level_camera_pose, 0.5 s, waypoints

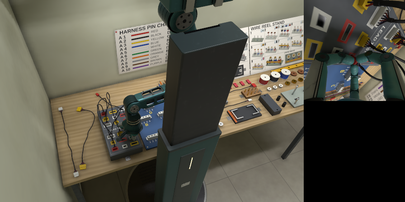R -95 1091 780, -20 88 43, -30 -47 83, 9, tips 0 -10 134, 12 7 137, -13 8 137. Base. Camera 1924, 1 75 67, 100 -2 0
R476773445480588543470453583009t500500500i500500500m500500500 B500500500

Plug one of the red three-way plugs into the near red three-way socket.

R476774445481592535470461587000t500508495i481489485m519489485
